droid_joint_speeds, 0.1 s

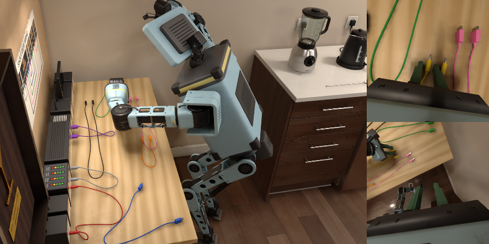R joints 153 58 -78 113 116 -112 49, 411 -286 321, 14 3 -99, 21 -98 0, 31. L joints 114 14 -88 83 83 -68 -3, 561 -45 15, 11 -33 -94, -95 -31 0, 26. Torso joints 335. Base. Camera -98 1547 1184, 14 -79 -59, -98 -21 5

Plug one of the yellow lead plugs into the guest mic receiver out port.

[0.00, 0.00, 0.00, 0.00, 0.00, 0.00, 0.00, 0.72, -0.01, 0.00, 0.02, -0.02, 0.05, -0.01, -0.03, 0.77, 0.000, 0.000, 0.000, 0.00]
